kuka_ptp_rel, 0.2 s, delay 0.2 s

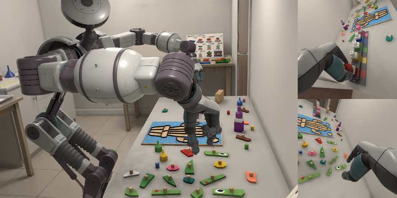R joints 137 72 -105 62 128 -75 -67, 743 -675 193, 0 0 -100, 62 78 1, 25, tips 21 26 154, 23 89 155, 9 54 93. L joints 137 75 -113 109 108 -47 -30, 674 347 102, -1 1 -100, -57 82 1, 20, tips 22 -29 153, 22 -86 155, 9 -54 92. Torso joints 349. Base. Camera 766 -1417 557, -21 93 -29, 98 20 -8

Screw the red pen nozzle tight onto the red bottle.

R: PTP_REL {A1 -0.16, A2 -0.02, A3 -0.03, A4 -0.06, A5 0.08, A6 0.08, A7 -0.11}
L: PTP_REL {A1 1.82, A2 0.20, A3 -2.27, A4 3.70, A5 -14.58, A6 -1.39, A7 23.24}
SET_torso({t1 1.2})
